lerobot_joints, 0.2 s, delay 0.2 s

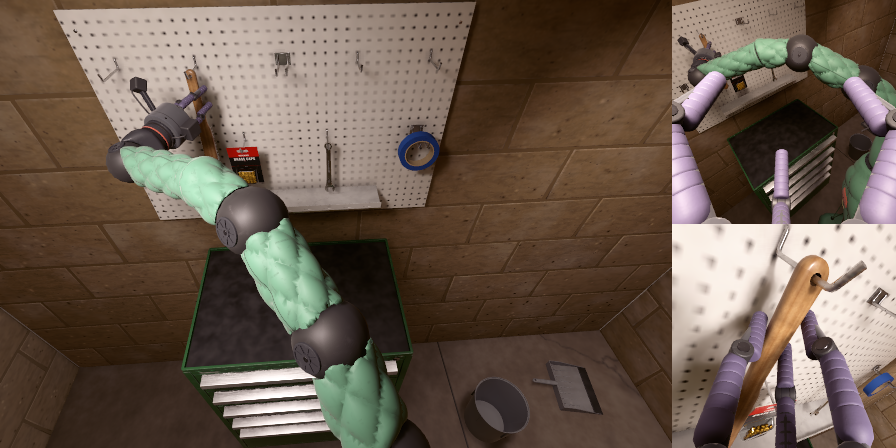R joints -2 48 2 55 62 -76 45, 774 -445 1602, 37 -93 7, -49 -13 86, 34. L joints 6 -32 20 110 67 82 101, 321 82 1719, 18 -98 -7, -92 -19 34, 102. Torso joints 515. Camera 27 -61 1987, 45 -53 -72, -76 -65 0
{"right_j1.pos": -1.7, "right_j2.pos": 48.0, "right_j3.pos": 1.5, "right_j4.pos": 55.4, "right_j5.pos": 61.7, "right_j6.pos": -76.3, "right_j7.pos": 45.0, "right_grip.pos": 33, "left_j1.pos": 5.6, "left_j2.pos": -32.4, "left_j3.pos": 20.1, "left_j4.pos": 109.9, "left_j5.pos": 67.0, "left_j6.pos": 81.9, "left_j7.pos": 101.1, "left_grip.pos": 100, "t1.pos": 514.9}

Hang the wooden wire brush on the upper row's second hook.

{"right_j1.pos": -1.8, "right_j2.pos": 47.7, "right_j3.pos": 1.7, "right_j4.pos": 55.9, "right_j5.pos": 61.8, "right_j6.pos": -76.5, "right_j7.pos": 45.3, "right_grip.pos": 56, "left_j1.pos": 5.6, "left_j2.pos": -32.4, "left_j3.pos": 20.0, "left_j4.pos": 109.9, "left_j5.pos": 67.0, "left_j6.pos": 81.9, "left_j7.pos": 101.1, "left_grip.pos": 100, "t1.pos": 514.9}
